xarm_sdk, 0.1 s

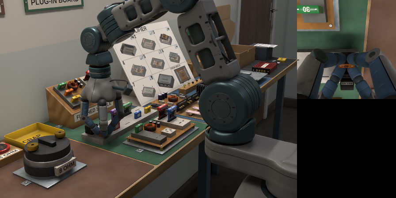R 600 -56 39, 0 0 -100, 78 63 1, 11, tips 0 -14 157, 14 0 156, 0 16 156, -16 0 157. Base. Camera 12 727 450, 46 -83 -32, -88 -48 -2
arm.set_servo_cartesian([600.2, -55.7, 38.5, 179.7, 0.0, 129.1])
arm.set_gripper_position(59)
arm.move_thumb(0.0, -14.3, 156.7)
arm.move_index(14.4, 0.0, 155.9)
arm.move_middle(0.0, 15.9, 156.0)
arm.move_ring(-15.8, 0.0, 156.5)
base.move(0.0, 0.0, 0.0)

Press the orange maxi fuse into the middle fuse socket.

arm.set_servo_cartesian([599.8, -56.2, 52.8, 179.6, 0.0, 129.1])
arm.set_gripper_position(0)
arm.move_thumb(0.0, 12.1, 138.1)
arm.move_index(-23.5, 0.0, 125.9)
arm.move_middle(0.0, -22.0, 126.5)
arm.move_ring(24.2, 0.0, 125.1)
base.move(0.1, 0.0, 0.0)
